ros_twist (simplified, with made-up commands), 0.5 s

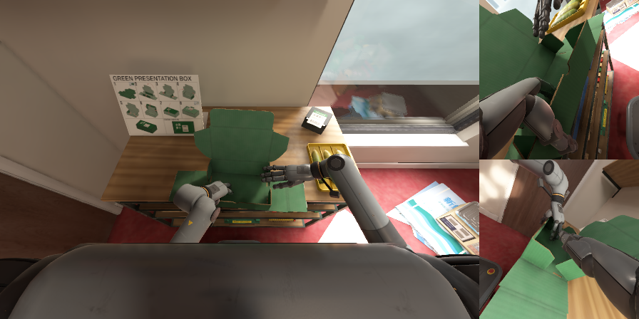R 374 -182 875, -2 24 -97, 19 95 23, 26, tips 58 103 74, 33 143 96, 6 148 108, -22 144 97. L 331 83 823, -2 9 -100, -73 68 7, 96, tips 18 8 122, 29 -106 123, 6 -107 125, -13 -40 67. Base. Head 0 58. Camera 115 0 1491, 53 0 -85, 0 -100 0

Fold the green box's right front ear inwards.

right_twist: {linear: {x: -0.004, y: -0.004, z: -0.040}, angular: {x: 0.61, y: 0.16, z: 0.04}}
right_gripper: {position: 0.027}
right_thumb: {thumb_x: 0.000, thumb_y: 0.000, thumb_z: 0.000}
right_index: {index_x: 0.000, index_y: 0.000, index_z: 0.000}
right_middle: {middle_x: 0.000, middle_y: 0.000, middle_z: 0.000}
right_ring: {ring_x: 0.000, ring_y: 0.000, ring_z: 0.000}
left_twist: {linear: {x: 0.000, y: 0.000, z: 0.000}, angular: {x: 0.00, y: 0.00, z: 0.00}}
left_gripper: {position: 0.096}
left_thumb: {thumb_x: 0.000, thumb_y: 0.000, thumb_z: 0.000}
left_index: {index_x: 0.000, index_y: 0.000, index_z: 0.000}
left_middle: {middle_x: 0.000, middle_y: 0.000, middle_z: 0.000}
left_ring: {ring_x: 0.000, ring_y: 0.000, ring_z: 0.000}
cmd_vel: {linear: {x: 0.000, y: 0.000}, angular: {z: 0.000}}
head: {pan: 0.00, tilt: 0.00}
